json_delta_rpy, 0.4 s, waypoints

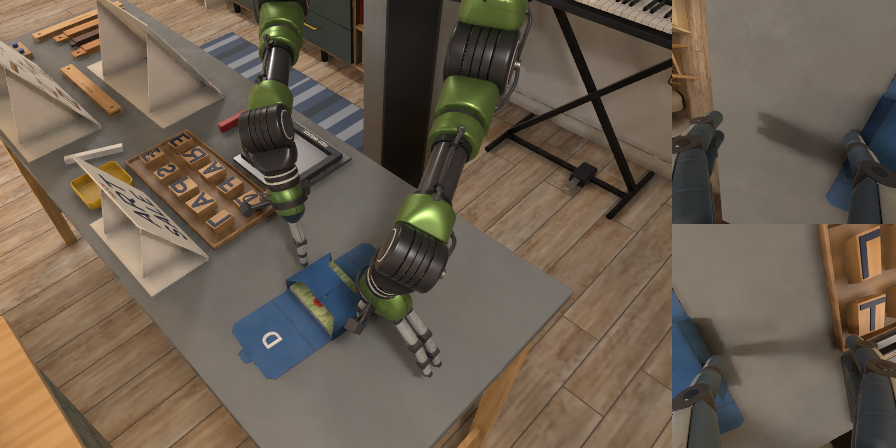R 429 -24 54, -12 -20 -97, -48 -84 23, 126, tips 0 -75 145, 12 74 147, -12 73 147. L 547 273 53, 5 23 -97, -22 -94 -24, 126, tips 0 76 145, 12 -74 147, -12 -74 147. Base. Camera 970 445 845, -56 -37 -74, -51 86 -3

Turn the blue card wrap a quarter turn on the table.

{"right": {"position": {"x": 2.5, "y": 6.4, "z": -18.0}, "rotation": {"roll": -0.5, "pitch": 0.2, "yaw": -0.1}, "thumb": {"thumb_x": 0.0, "thumb_y": 0.1, "thumb_z": -0.5}, "index": {"index_x": 0.0, "index_y": -0.1, "index_z": -0.1}, "middle": {"middle_x": 0.0, "middle_y": 0.3, "middle_z": -0.1}}, "left": {"position": {"x": -2.6, "y": -7.6, "z": -16.8}, "rotation": {"roll": 0.0, "pitch": -0.1, "yaw": 0.0}, "thumb": {"thumb_x": 0.0, "thumb_y": -0.5, "thumb_z": 0.8}, "index": {"index_x": 0.0, "index_y": -0.6, "index_z": 0.2}}, "base": {"forward": 0.1, "left": 0.0, "turn_left": 0.0}}
